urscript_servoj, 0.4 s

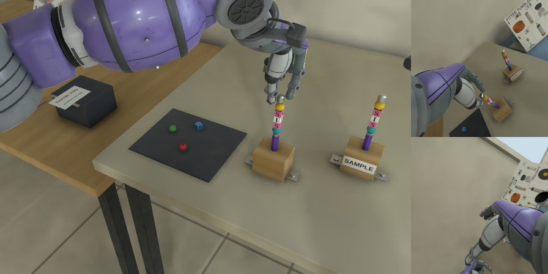R joints 51 40 33 137 47 -73 109, 488 -339 334, 78 61 12, 62 -78 -10, 96, tips 15 -12 123, 21 106 124, 4 106 125, -13 107 122. L joints 132 -8 -85 50 73 -69 39, 640 -162 168, 2 -1 -100, -93 38 -3, 4, tips 7 -32 124, 24 -59 126, 6 -45 75, -10 -41 66. Torso joints 379. Camera 130 -214 500, 72 26 -64, 32 -95 -3
servoj([0.8815, 0.6928, 0.5816, 2.3905, 0.8261, -1.2730, 1.9008]) # right
rq_move(0) # right
set_thumb([0.015, -0.012, 0.123]) # right
set_index([0.021, 0.106, 0.124]) # right
set_middle([0.004, 0.106, 0.125]) # right
set_ring([-0.013, 0.107, 0.122]) # right
servoj([2.2990, -0.1398, -1.4751, 0.8695, 1.2737, -1.2129, 0.6815]) # left
rq_move(243) # left
set_thumb([0.007, -0.032, 0.124]) # left
set_index([0.024, -0.059, 0.126]) # left
set_middle([0.006, -0.045, 0.075]) # left
set_ring([-0.010, -0.041, 0.066]) # left
set_torso([0.379])

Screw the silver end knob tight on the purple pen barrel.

rq_move(255) # left
set_thumb([0.016, -0.038, 0.123]) # left
set_index([0.017, -0.053, 0.125]) # left
set_ring([-0.010, -0.041, 0.065]) # left
